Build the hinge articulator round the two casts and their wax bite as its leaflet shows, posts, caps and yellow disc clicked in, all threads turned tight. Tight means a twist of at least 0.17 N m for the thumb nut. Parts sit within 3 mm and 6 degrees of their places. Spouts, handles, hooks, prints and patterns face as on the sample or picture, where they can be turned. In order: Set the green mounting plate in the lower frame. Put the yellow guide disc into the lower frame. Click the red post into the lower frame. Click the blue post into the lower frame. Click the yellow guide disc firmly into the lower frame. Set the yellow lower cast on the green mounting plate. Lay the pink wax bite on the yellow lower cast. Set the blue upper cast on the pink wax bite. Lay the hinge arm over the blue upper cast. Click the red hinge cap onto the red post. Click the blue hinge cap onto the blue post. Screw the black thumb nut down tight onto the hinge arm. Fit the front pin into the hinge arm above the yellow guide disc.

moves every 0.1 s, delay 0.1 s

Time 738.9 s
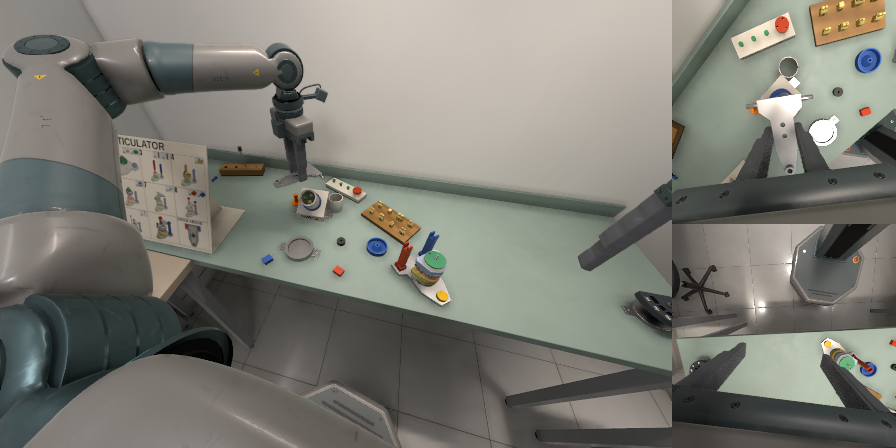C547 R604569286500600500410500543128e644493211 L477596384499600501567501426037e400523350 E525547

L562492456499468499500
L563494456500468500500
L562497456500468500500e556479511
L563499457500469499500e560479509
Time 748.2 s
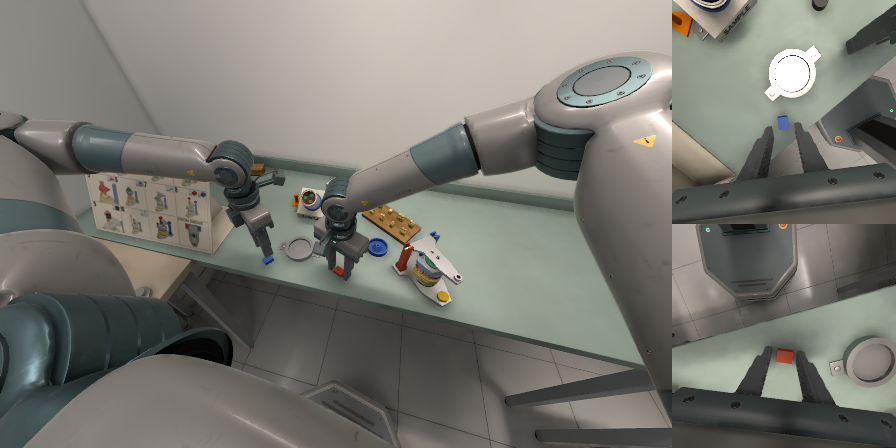C547 R502640332500600500421500561042e569526309 L450627342500600500567500425036e367544329 E525547

R501499499500500500460
R501499499500500500460
R500499499500500500460
R500499499500500500490
R500499499500500500490
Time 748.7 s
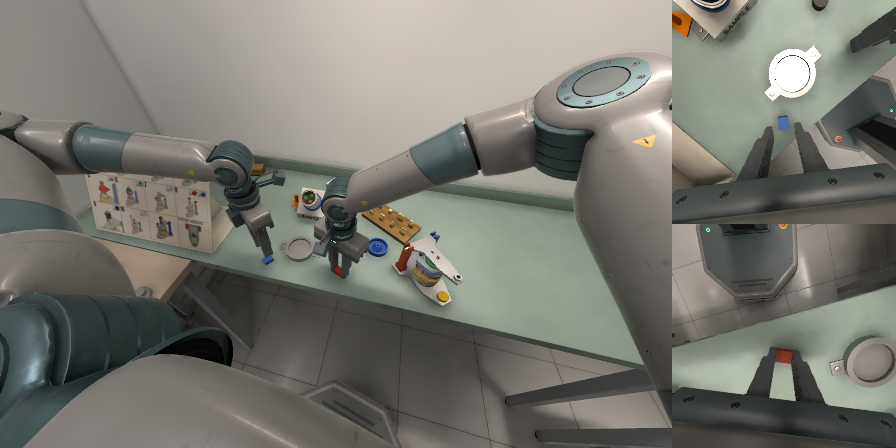C547 R502640332500600499421500561026e569526309 L450627342500600500567500425036e367544329 E525547

R500499499500500500490
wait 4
R501491499
R503481499501501500500
R511466499501504500500
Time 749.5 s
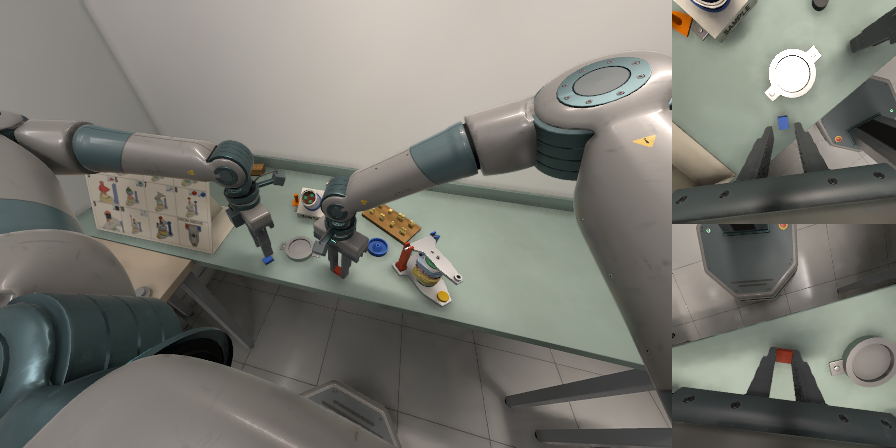C547 R502637332500600500421500562026e569524309 L450627342500600500566500425036e368544329 E525547

R521456499500508500500
R533450500500513500500
R543450501499516500500e539466478
R552453502500519500500e543467475
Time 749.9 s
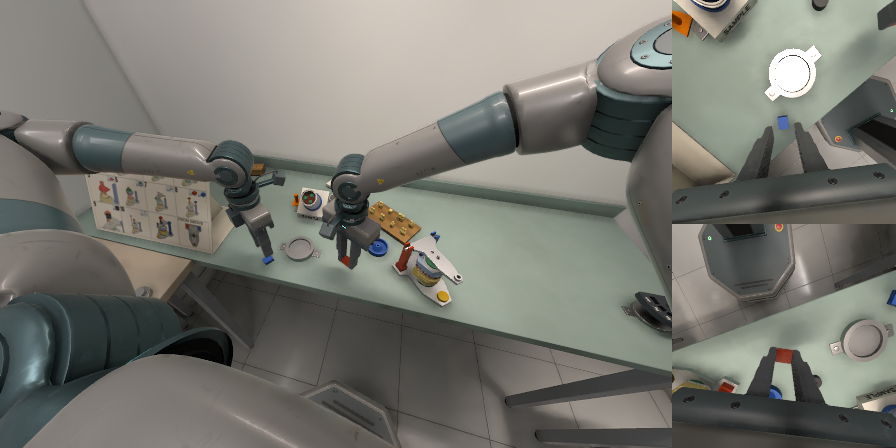C547 R511624333500600500429500570026e579514304 L450627342500600500566500425036e368544329 E525547

R556456502500520500500e545469472
R560460501500520500500e547474471
R561464501499519500500e546479470
R560471501499516500500
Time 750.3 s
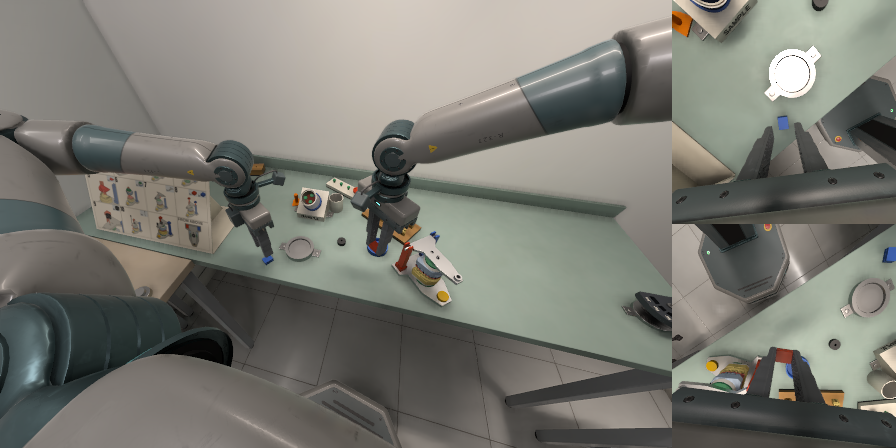C547 R529611334500600500446500584026e594504294 L449627342500600500567500425036e367544329 E525547

R555478501500513500500
R541491500500509499500
R526501500500506499500
R512506499
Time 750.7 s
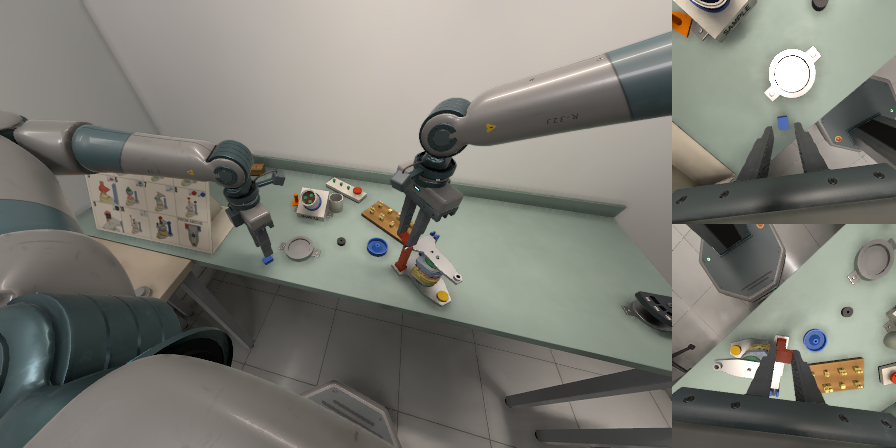C547 R544606335500600500457500590026e605502287 L449627342500600500567500425036e367544329 E525547

hold
hold
hold
L501498499500501500500
hold
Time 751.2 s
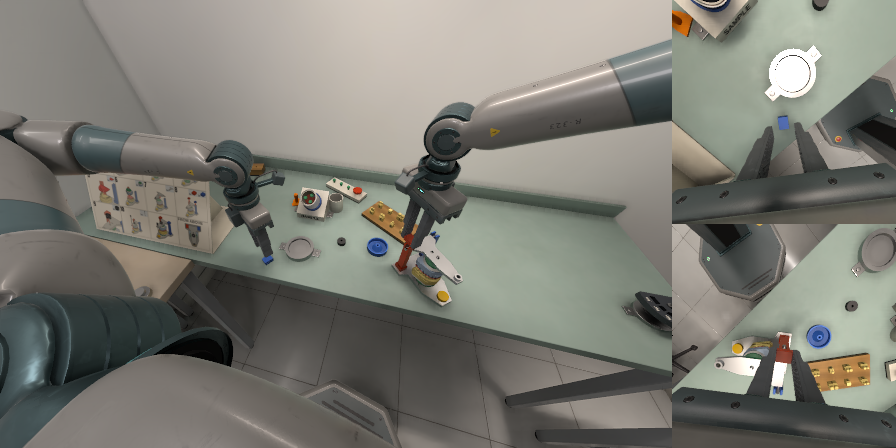C547 R545607334500600500458500591026e605503287 L449627342500600500566500425036e367544329 E525547

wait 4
R500499499
hold
hold
R500505499
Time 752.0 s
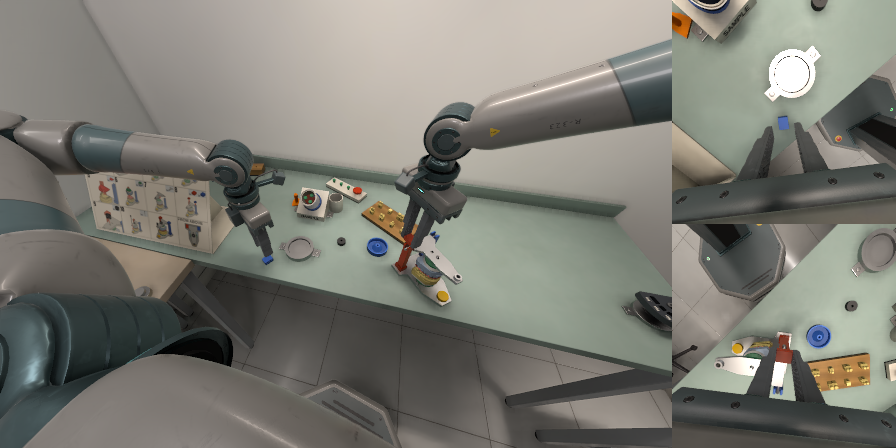C547 R545607335500600500458500591026e605503287 L449626342500600500566500425036e367544329 E525547

R501510499500499500500
R501513499
R502512499
R501511499
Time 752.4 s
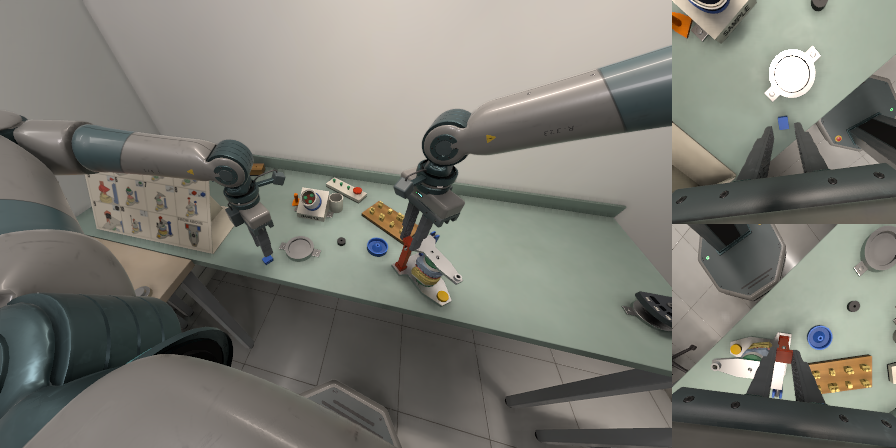C547 R545611335500600500457500590026e605505289 L449626342500600500566500425036e367544329 E525547

R501509498
R500506498
hold
hold
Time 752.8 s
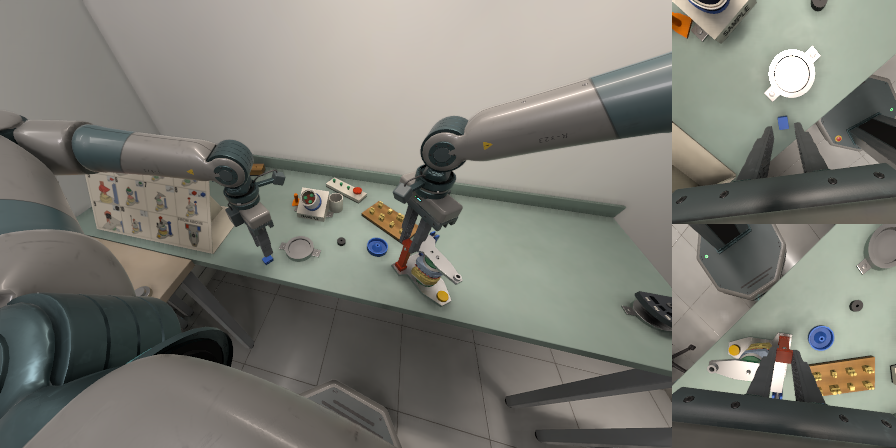C547 R545613335500600500457500590026e605506289 L449627343500600500566500425036e367544329 E525547

hold
R500506498
R500509498
Re497504504
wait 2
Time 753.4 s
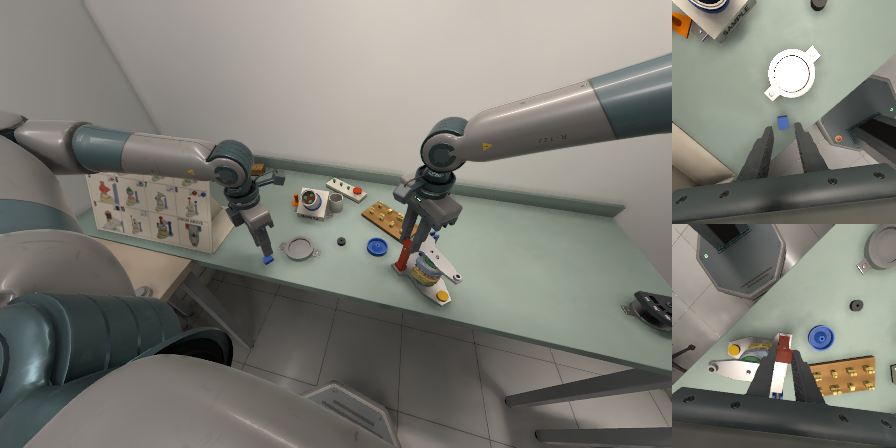C547 R545613335500600500457500590026e605506290 L449627343500600500566500425036e367544329 E525547

hold
R500510499
R500512499
hold
hold
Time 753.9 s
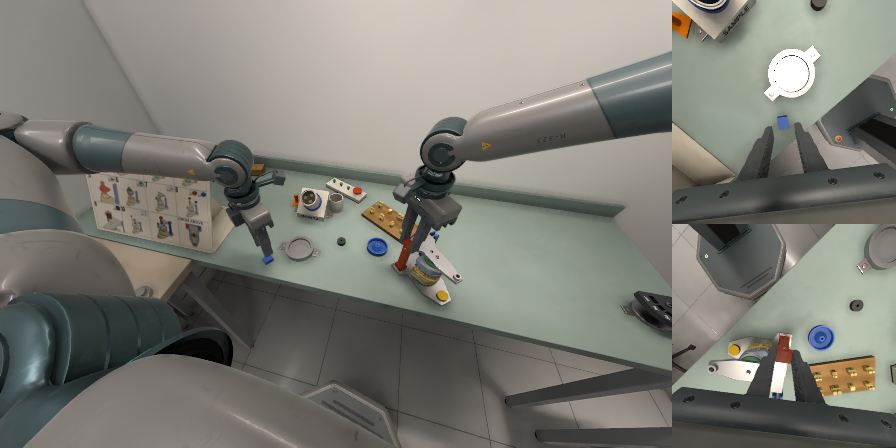C547 R545613336500600500457500590026e605506290 L449627343500600500566500425036e367544330 E525547

hold
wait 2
L500508499
L500517500500499500500
R500508498 L500529500e502514504
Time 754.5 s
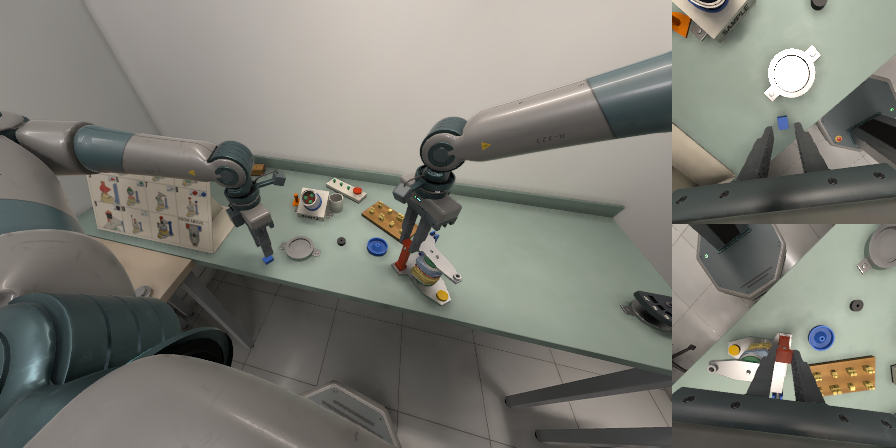C547 R545613336500600500457500590026e605506290 L449629343500600500566500425036e368544330 E525547

R500505498 L499534500e504514505
R500502498 L500531500
R500499498 L500523499
L500513499
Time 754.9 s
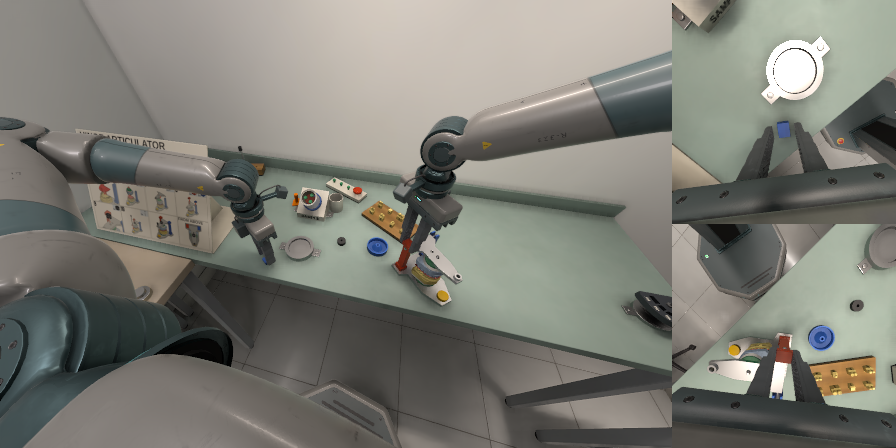C547 R545613335500600500457500590026e605505289 L449639343500600500567500425036e369548331 E525547

hold
hold
hold
hold
R500499499500500500512 L501499498500500500464
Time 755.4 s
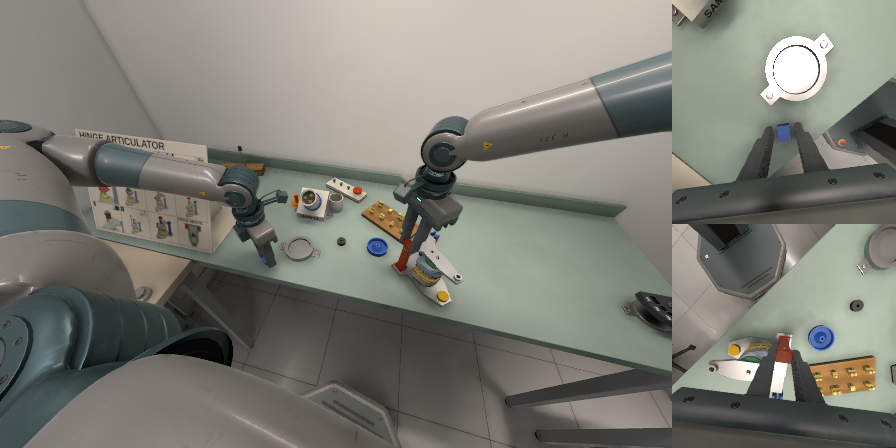C547 R545613335500600500457500590026e605505289 L449640342500600500567500425036e368549331 E525547

hold
hold
R500499499
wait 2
R500491498 L500491499500499500500
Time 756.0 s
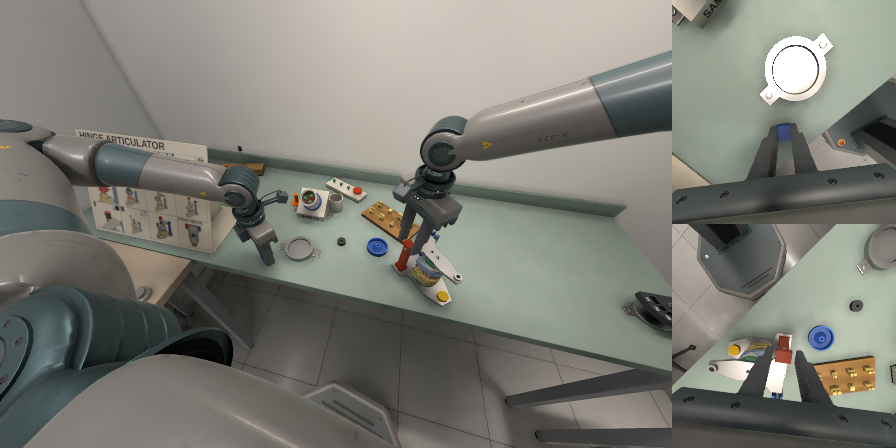C547 R545613335500600500457500590038e605505289 L449640342500600500567500425020e369549331 E525547

R503482498 L502482499500498500500
R515470496501503501500 L512469500500495500500
R530464493501506500500 L525460499500491500500
R547466490500509500500e532483466 L541457499500487500500e535473531
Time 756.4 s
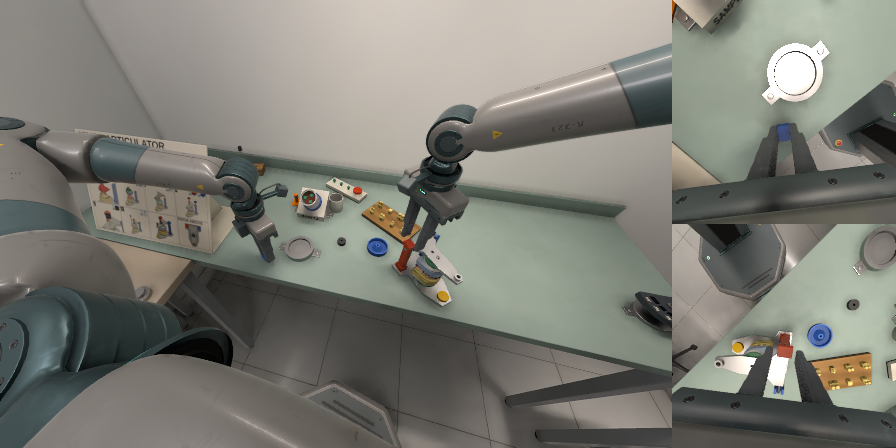C547 R549605334500600500459500591038e609502284 L452633343501600500570499429020e370546332 E525547

R559471487500511500500e537487462 L553459499500484501500e549467539
R566479486500513500500e540492459 L560464500500482500500e559466543
R569484485500515500500e541497458 L564469500500480500500e564468541
R570487484500516500500e539500458 L566472500500478500500e568470537
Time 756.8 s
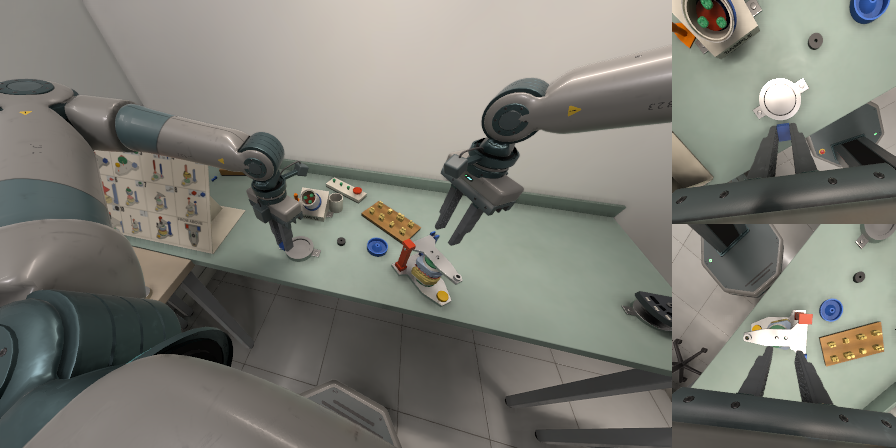C547 R571597330500600501474499597038e621498271 L472619343500600500584500446020e387535345 E525547

R570489484499517500500e537502458 L567475499500477500500e571472533
R570491484500517500500e535504459 L568478499500476499500e572474528
R571494485500517500500e537514460 L569479499500476499500
R571496485500517499500e539522461 L569481499500476499500
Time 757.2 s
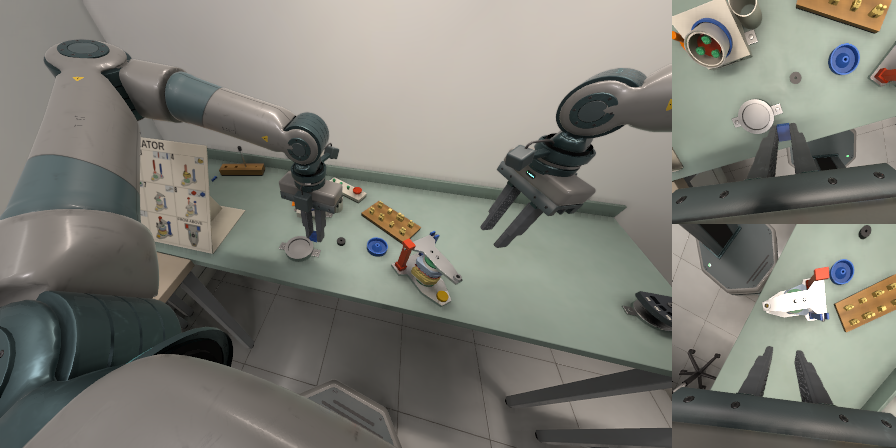C547 R590594326499600500491499600038e633499257 L491613343500600500594500467020e409526355 E525547

R572498484500516499500e535523463 L569482499500476499500
R571501484500515499500e533527464 L569484499500476500500
R570503485500514500500e531530466 L569485500501476500500
R565508486500512500500 L570486499501476500500
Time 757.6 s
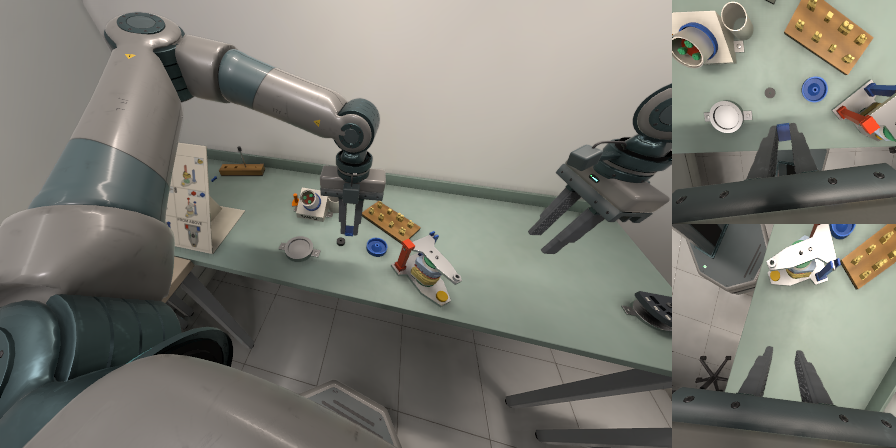C547 R613594321499600501508500600038e645507244 L513608344499600500600501493020e433520359 E525547

R558512487500511500500 L570487500501476499500
R541517490 L570489500500477499500
R523517494500504499500 L569490500500478499500
R509512498 L569492500500480499500
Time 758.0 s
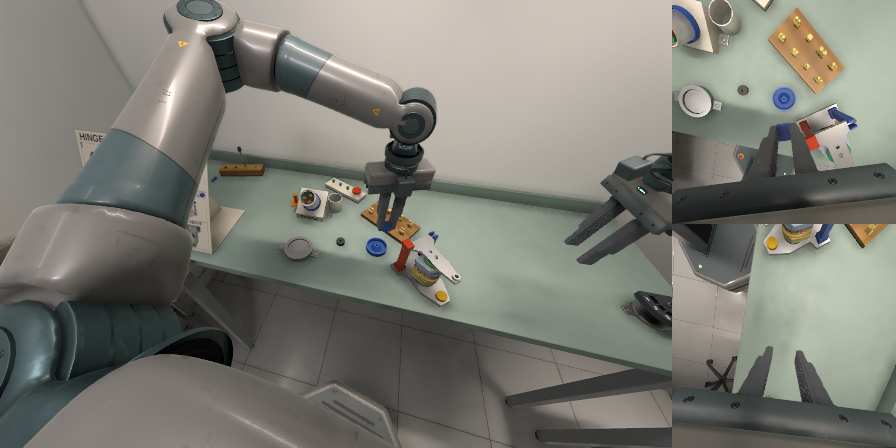C547 R628599318499600501518500598038e650515237 L536604344499600500598501520020e455517359 E525547

L568495500501481499500
L565499500501483499500
L559504500501486499500
L542509500501491499500
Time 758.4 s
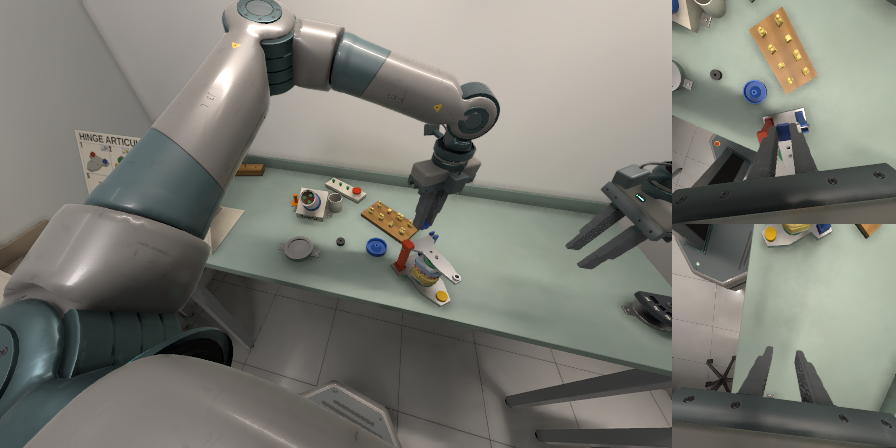C547 R629601318500600500518500598038e650515237 L557604344499600500592501539020e475518355 E525547

L524513500500495499500
L508511500
L501506500500499499500
R498499499
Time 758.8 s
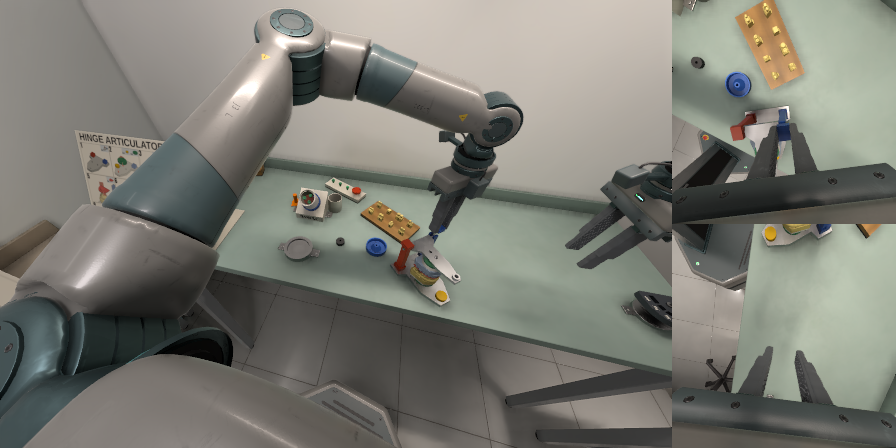C547 R629601318500600501518500598038e650515237 L564607344500600500590500543020e481520354 E525547

hold
hold
hold
hold
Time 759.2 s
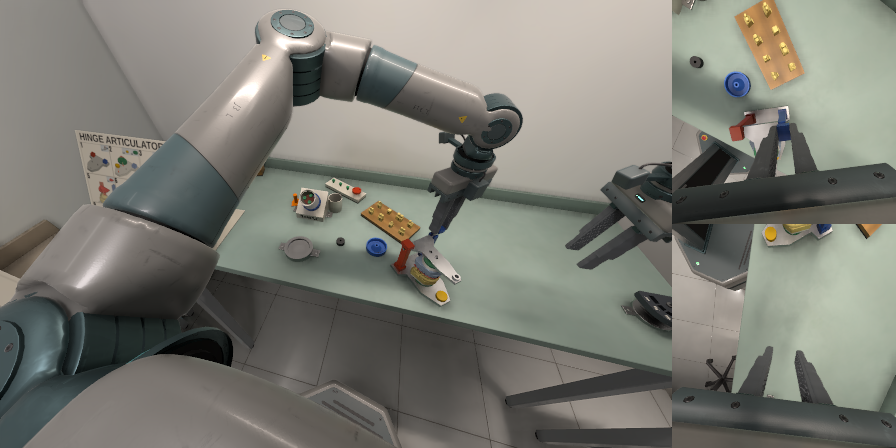C547 R629601318500600501518500598038e650515237 L564608344500600500590500543020e481520354 E525547

hold
R497498501 L496500500
L496500500
L496500500
hold
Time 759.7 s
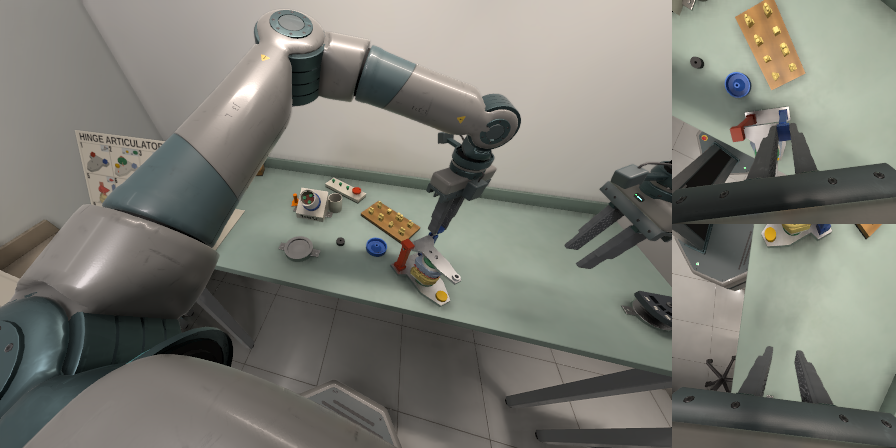C547 R629601318500600501518500598038e650515237 L563608344500600500590500543020e481520354 E525547

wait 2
L498504499
L498509499
L498512499
L498512499
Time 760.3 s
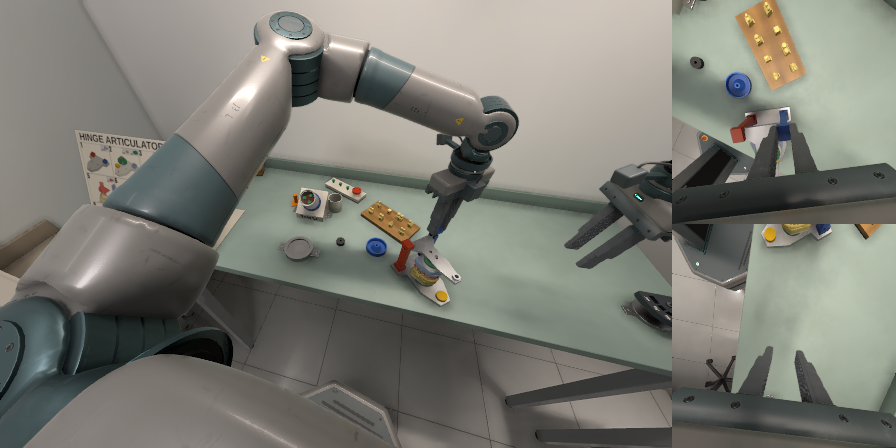C547 R629601318500600501518500598038e650515237 L563610344500600500590500543020e481522355 E525547

L498510499e503504500
L498508500
L498506500
hold
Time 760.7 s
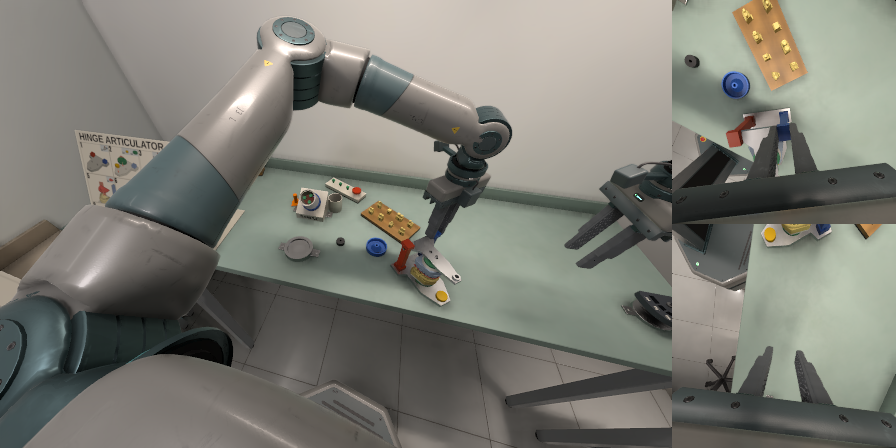C547 R629601318500600501518500598038e650515237 L563613344500600500590500543020e481522355 E525547

hold
hold
L498506499
L498509499
hold
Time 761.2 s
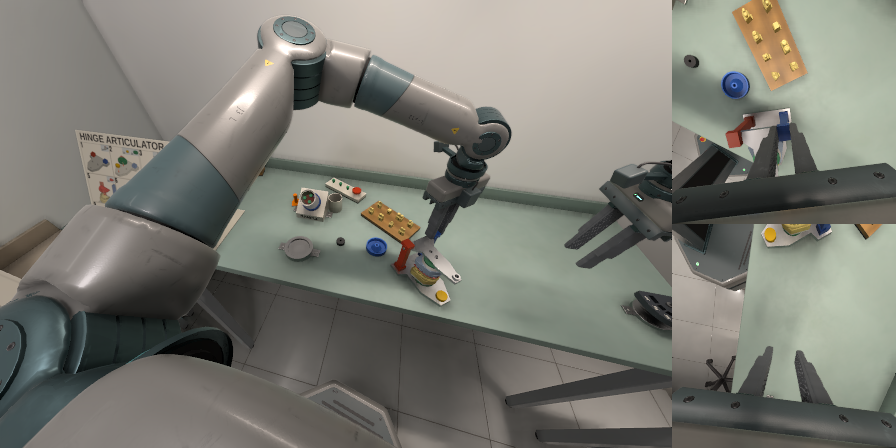C547 R629601319500600501518499598038e650515238 L563613344500600500590500543020e481522355 E525547

L498509499500501500500
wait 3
L498510500
L498511500
L498512500
hold
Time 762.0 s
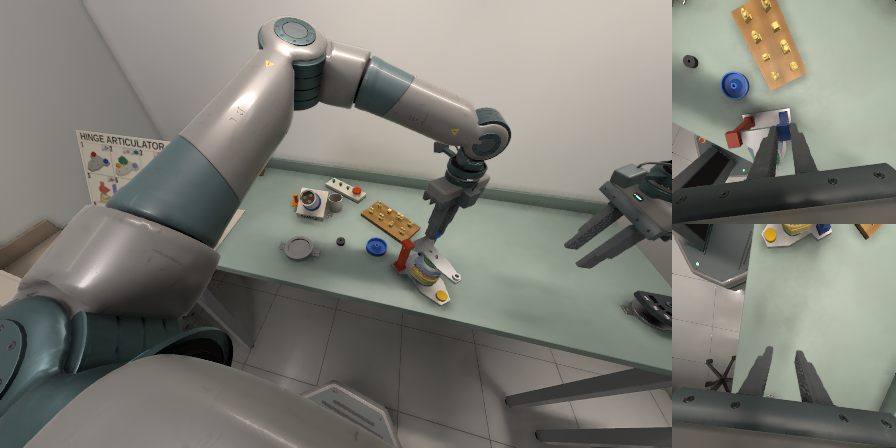C547 R629601319500600501518499598038e650515238 L563613345500600500590499543020e482523355 E525547

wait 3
L498508499
L498505499
L498502499
L498499499
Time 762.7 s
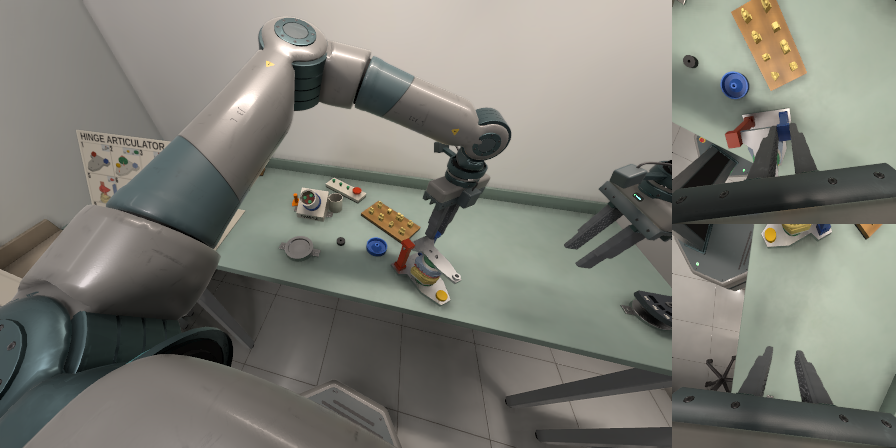C547 R629601319500600501518500598038e650515238 L563613345500600500590500543020e482522355 E525547

hold
L498498499500500500512
hold
hold
